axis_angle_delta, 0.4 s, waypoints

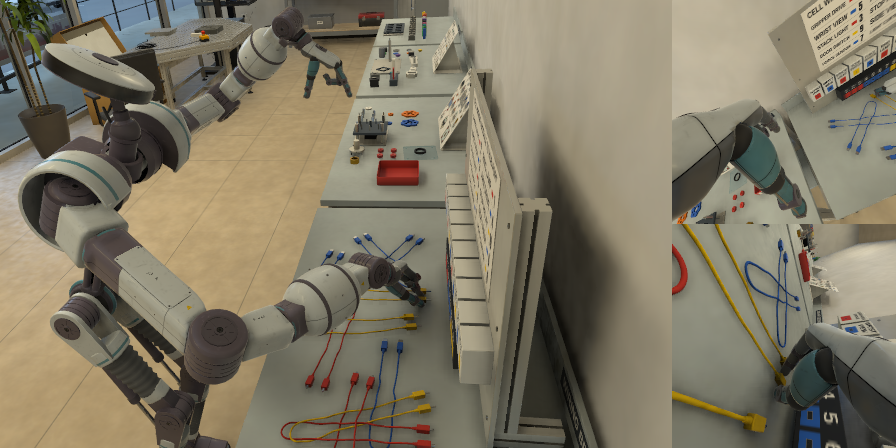R 843 41 870, 65 4 -76, 1 100 6, 9, tips 21 37 153, 24 79 154, 9 54 93. L 539 549 1310, 0 0 -100, -100 0 0, 85, tips 21 14 152, 22 -129 153, 8 -54 93. Base. Camera 837 -1181 1830, -15 85 -50, 99 14 -6

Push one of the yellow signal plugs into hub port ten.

right position: 0.0 -0.1 0.0; gripper: 0.3; thumb: 0.0 0.6 0.0; index: 0.0 -0.3 0.1; middle: 0.0 0.0 0.1
left position: 0.0 0.0 0.0; gripper: 8.5; thumb: 0.0 0.0 0.0; index: 0.0 0.0 0.0; middle: 0.0 0.0 0.0
base: 0.0 0.0 0.0
